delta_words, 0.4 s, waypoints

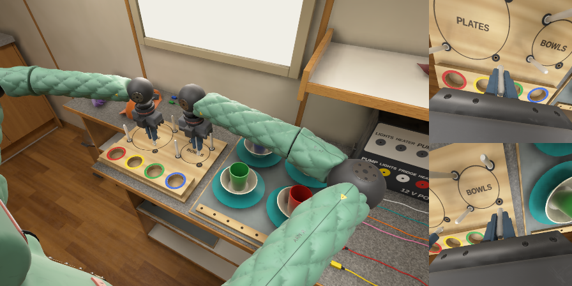R -81 640 655, 1 100 0, 87 -1 -49, 11. L -263 654 729, 0 100 0, 87 0 -49, 11. Base. Camera 765, -2 69 72, 100 3 0

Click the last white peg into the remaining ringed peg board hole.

R left 3 down 40 away 3 tipaway 0 close 11 L left 11 down 27 away 13 tipaway 0 close 11 B500500500
